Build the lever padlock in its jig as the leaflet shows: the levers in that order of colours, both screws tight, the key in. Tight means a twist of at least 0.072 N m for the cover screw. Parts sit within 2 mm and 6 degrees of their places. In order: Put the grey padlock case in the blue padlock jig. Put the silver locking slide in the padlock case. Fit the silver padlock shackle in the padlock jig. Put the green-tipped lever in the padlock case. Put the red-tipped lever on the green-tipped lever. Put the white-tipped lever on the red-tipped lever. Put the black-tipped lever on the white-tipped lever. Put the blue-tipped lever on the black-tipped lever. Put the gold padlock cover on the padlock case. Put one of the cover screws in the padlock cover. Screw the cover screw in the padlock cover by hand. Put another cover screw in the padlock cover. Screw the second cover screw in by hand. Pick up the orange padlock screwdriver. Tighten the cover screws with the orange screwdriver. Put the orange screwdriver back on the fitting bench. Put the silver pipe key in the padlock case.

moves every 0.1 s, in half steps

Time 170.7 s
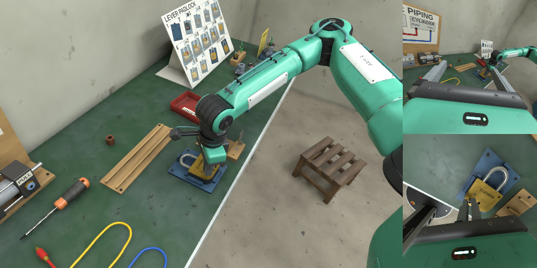C545 R515654370500600500474500597008e591575419 L478588268479506597596486522110e524664181

R502498498
R502500498
R502504498
R500504498
R500504498
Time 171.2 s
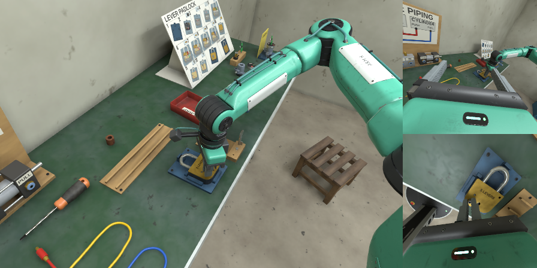C545 R515655370500600500474500597008e590575419 L478588268479506597596486522110e524664181

R502506498
R502508498
R502508498
R502504498
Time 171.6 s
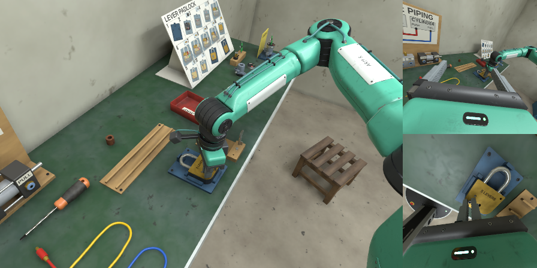C545 R515657370500600500474500597008e590575419 L478588268479506597596486522110e524664181

R502498498
hold
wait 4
R502498498500544500500
R502498498500586500500
